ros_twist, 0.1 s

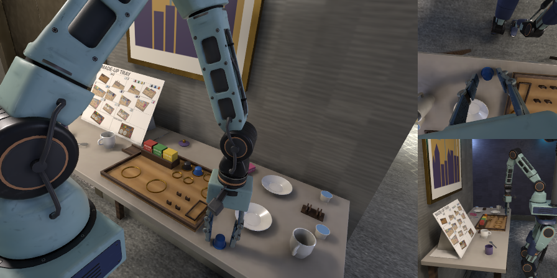R 321 -189 31, 0 0 -100, -35 94 0, 52. Base. Camera -70 -339 521, 77 43 -46, 53 -84 10

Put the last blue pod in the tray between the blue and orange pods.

twist: {linear: {x: 0.000, y: 0.000, z: 0.000}, angular: {x: 0.00, y: 0.00, z: 0.00}}
gripper: {position: 0.052}
cmd_vel: {linear: {x: 0.000, y: 0.000}, angular: {z: 0.00}}
